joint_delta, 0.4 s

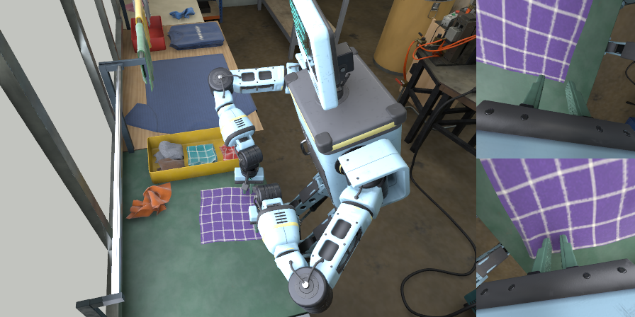R joints 111 14 -118 119 74 -66 28, 322 -33 19, 1 0 -100, 99 -16 1, 16. L joints 87 47 -89 136 65 -90 -5, 308 167 54, 0 0 -100, -100 7 0, 38. Torso joints 444. Base. Camera 522 714 1086, -14 -65 -75, -98 19 2

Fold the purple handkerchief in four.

R516499516541509482521517 B500500500
